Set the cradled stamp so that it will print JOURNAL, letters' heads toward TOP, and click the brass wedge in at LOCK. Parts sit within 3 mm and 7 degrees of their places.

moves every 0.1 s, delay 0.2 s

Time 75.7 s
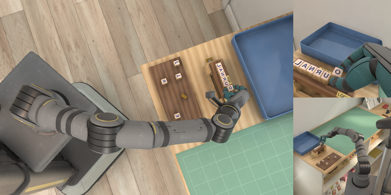C582 R564801300483585550595500532007t513524604i513549605m506538552e473740261

R500510502
R500510502
R500509501
R500508501i502491497
R499507501
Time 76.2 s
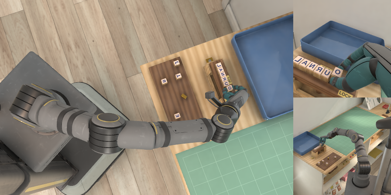C582 R564804300483585549594500533007t513524604i513549605m506538552e474742261

R499505501
R499505502
R500504502
hold
hold
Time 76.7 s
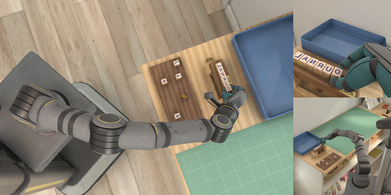C582 R564806300483585549594500533007t513524604i514550605m506538552e474742261

R500499502
R500496501
R501492500
R501487498
R501485498
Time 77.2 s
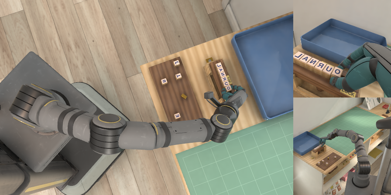C582 R564806301483585549594500533007t513524604i514550605m506538552e474742261

R501485498
R501489499
hold
Rt502512497
hold
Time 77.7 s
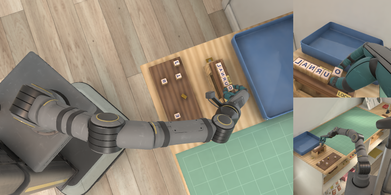C582 R564801300483585549594500533007t513524604i514550605m506538552e473740261

hold
R500503501500502500500
R500506502500503500500
R500509502500503500500
R500510502
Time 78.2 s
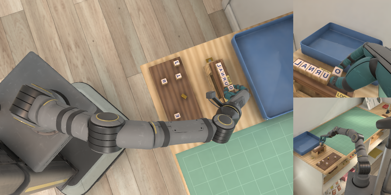C582 R564801300483585550595500532007t513525604i514550605m506538552e473740261

R500510501
R500509501
R499508501
R499507501
R499506502
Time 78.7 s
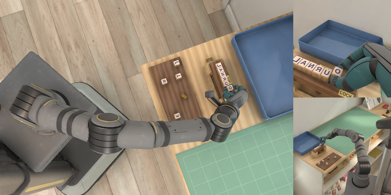C582 R564805300484585550595500530007t514525604i514550605m506538552e474741261

R500506502
R500506503
hold
hold
hold
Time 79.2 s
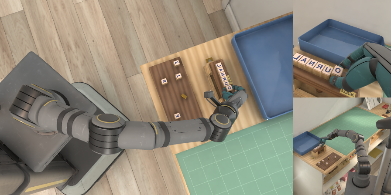C582 R564806301485585550595499530007t514525604i514550605m506538552e474742261

R500500501
R500496500
R501492499
R501487498
R501485498
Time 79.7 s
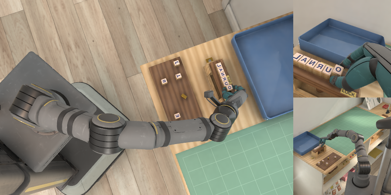C582 R564806301484585550595500530006t514526604i514550605m506538552e474741261

R500485499
R500489500
hold
hold
hold
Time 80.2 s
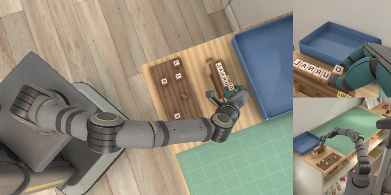C582 R564801300484585550595500530006t514526604i514550605m506538552e473739261

R497494498
R493490494
R481494483
R469503473
R459516465
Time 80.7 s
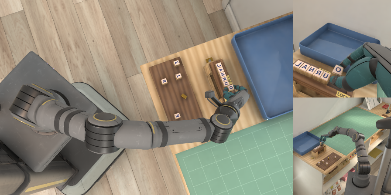C582 R562798298485585550595500530006t514526604i514551606m506538552e471736260

R455526461501500501500
R455536462e474499463
R459542465
R468545474
R479544482
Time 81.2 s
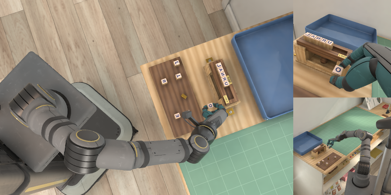C582 R545809283485585551595500530006t514526604i514551606m506538552e460733246

R489536491
R495526496
R498515499
R500508501
R500504501
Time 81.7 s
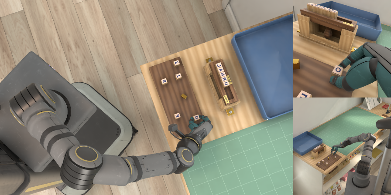C582 R539823278484585551595500530006t514526604i514551606m506538552e459739240

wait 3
Rt500505499i500494499
Rt499500500i500499500
R500502501t500499500i500501500
Rt500498500i500501500
Rt500498500i500502500
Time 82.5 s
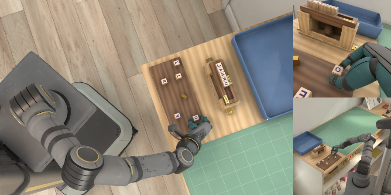C582 R539824278484585551595500530008t514524605i514552606m506538552e459740240

R500498501t500497500i500503500
R501492500t500493500i500510499m500499504
R501483500t499495500i499510499m500499505
R500473500499499500500i499505500m500500505
R499469500i499501500m500500505
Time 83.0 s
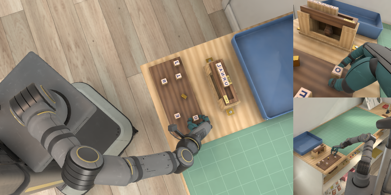C582 R539823278484585551595500530018t514518605i514560605m506537556e459739240

R499482500i500499500m500500504
R500498500499499500500m500499504
R500507501
R501506501
hold
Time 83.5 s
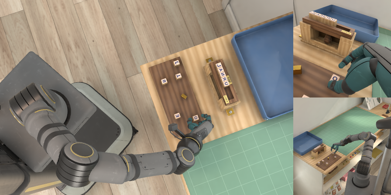C582 R539817278483585549595500531019t513517605i513561605m506537562e457735242

hold
hold
R500506501t500505500i500495500
R500511502
R500514502t500505500i500495500
R500511501t500505500i500495500
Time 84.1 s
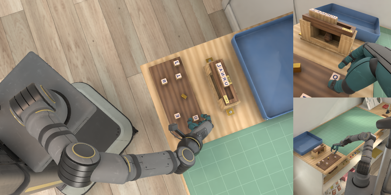C582 R539819278483585549595500531014t513520605i513558605m506536562e458736242

R500507500i500495500
R500503500t499504500i500495500
Ri500495500
Rt500503499i500497499
Rt501507498i501494498m500500498
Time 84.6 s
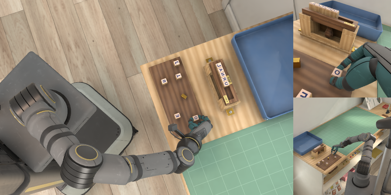C582 R539822278483585549595500531007t513525605i513552606m506536562e459738241

R500499501t501511496i502490496m500500497
R500490501
R503478503t501511497i502489497m500500497
R512463511
R524453521500499500500m500500497
R538451534500498500500i501489496
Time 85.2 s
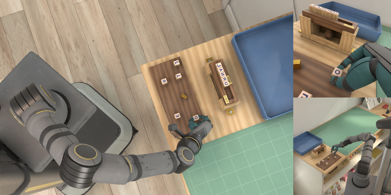C582 R539818278484585549595500531005t513526604i514552605m506537559e458735243

R547456542500497500500
R549467545m500500497
R546477541
R535488532500499500500
R524496522
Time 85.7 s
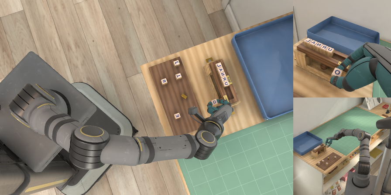C582 R553802291482585549594501534006t513526604i513551605m506537556e466734254

R513501512m500501499
hold
hold
hold
hold
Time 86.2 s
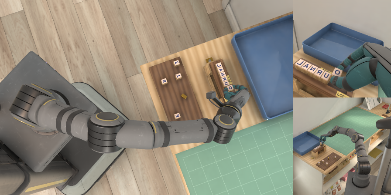C582 R564799299481585549594501535006t513526604i513551605m506538553e473740261

R500503501501502498500
R500507501501503497500
R500511501501502497500
R500511501
R500511502
R500509502
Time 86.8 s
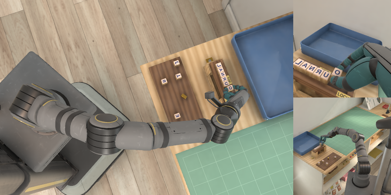C582 R564801300485585550594498533006t513526604i513551605m506538553e473740260

R499508501
R499507501
R499507501
R500507502
R500506503
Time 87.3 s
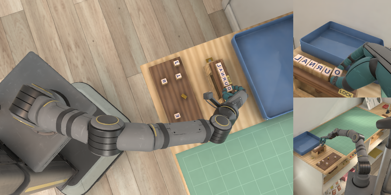C582 R564804300485585550594497533006t513525604i513551605m506538553e473741259

hold
hold
hold
R500501501t501509498i501493498
Rt500503499i500498499
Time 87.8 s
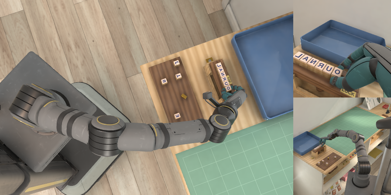C582 R563806300485585550594498533006t513525605i513550605m506538553e473742260

Rt500499500i500501500
Rt500498500i500501500
Rt500498500i500501500
R500500501t500497500i500502500
R499493501t499494500i500506500m500500501
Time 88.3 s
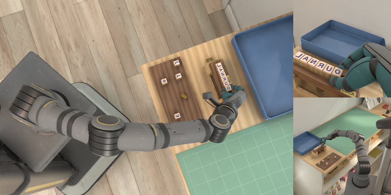C582 R563806300485585550594498533008t514524604i513552605m506538553e473742260

R496484503t499492500i500507500m500500503
R486477509t499494500i500506500m500500505
R473478517t500498500m499500505
R459485525t500501500m499500505
R449495531500500501500m500499504
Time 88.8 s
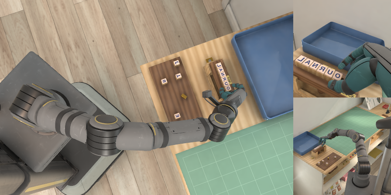C582 R561801302485585550594497533020t513516604i513560605m506537557e470736259

R443505534m500499503
R440513536499499502500
R440520537
R442527535499499502500
R453534529499499502500
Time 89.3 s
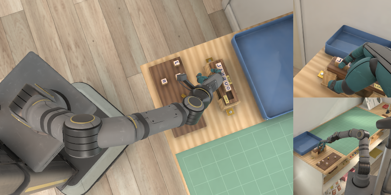C582 R542801314485585550595498532018t513518604i513561605m505536562e461725258

R465538521
R480535513
R490528506
R497516502
hold
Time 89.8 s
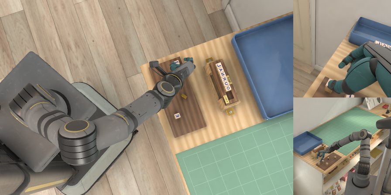C582 R524815325483586549594500533018t513518604i513561605m505536562e461728253

R500502500
hold
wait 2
R501505501t500505500i500496500
R501509501
R500511501i500496500
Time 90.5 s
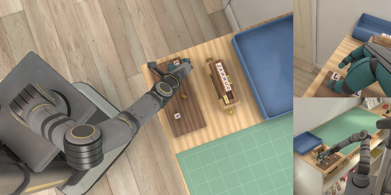C582 R523818325482586549594500534017t513519604i513560605m505536562e462730252

R500510500t500504500i500496500
Rt500504500i500496500
Ri500496500
Rt500504500i500495500
Rt500499500i500497500
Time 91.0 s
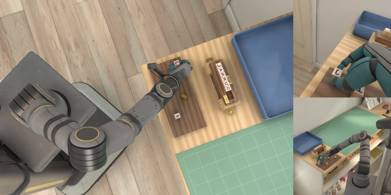C582 R523822325482586549594500534008t513525604i513554605m505536562e463733251

Rt500503499i500497499
R500499501t500508498i501493498m500500498
R500490501t500512497i501491497m500500497
R502478500
R509460494t501511497i502490497m500500497
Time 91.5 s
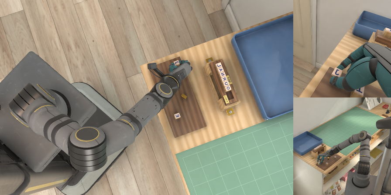C582 R523821325482586549594500533005t513526604i513552605m505536560e463732251

R519447488
R534446477m500500497
R548454468
R558468460500499500500
R563479456m500500498
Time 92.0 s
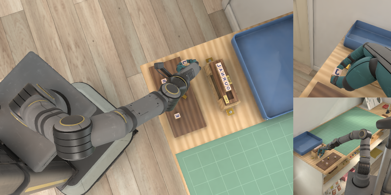C582 R532803319483586549594500534005t513527604i514552605m505537556e457721259

R562488457
R558494460500500500500
R550499466t502511497m500501498
R541502472
R530505480
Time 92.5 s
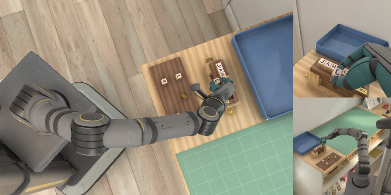C582 R557797302481585549594501535005t513527604i514552605m505537554e468732260

R520506487
R511505493
hold
hold
hold
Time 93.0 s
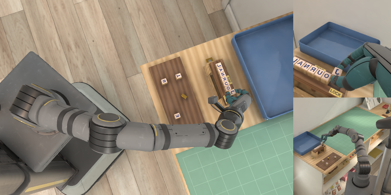C582 R565799296482585549594501534005t513527604i514552605m505538553e474741261

R499503501500502499500
R499506501500504498500
R498510501
R499511501
R499511501
R500509502
